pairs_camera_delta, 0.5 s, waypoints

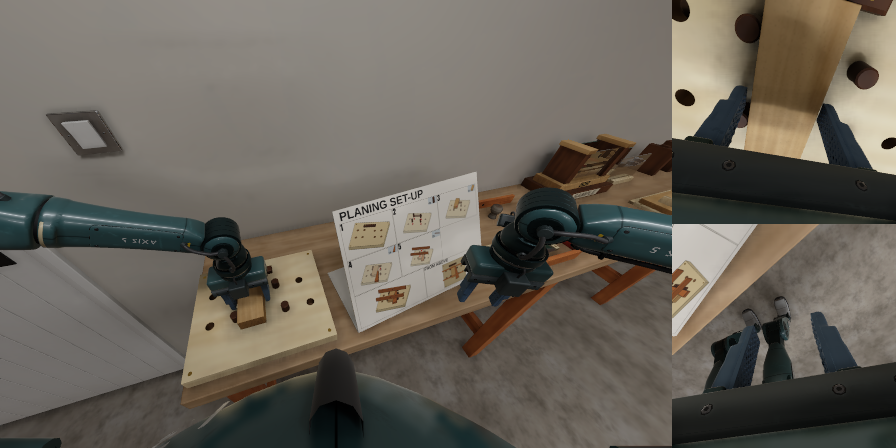R 282 144 443, 0 74 67, 99 10 -11, 50. L -207 183 543, 0 75 66, 96 -19 23, 68. Base. Head 0 41. Camera 553, 0 -75 -66

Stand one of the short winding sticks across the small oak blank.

R: position x=+0 y=+0 z=+0 | L: position x=-26 y=-84 z=-129 rotation rx=-0.3 ry=-24.2 rz=-21.1 grip=+11 | base forward=+0 left=+0 turn_left=+0.0
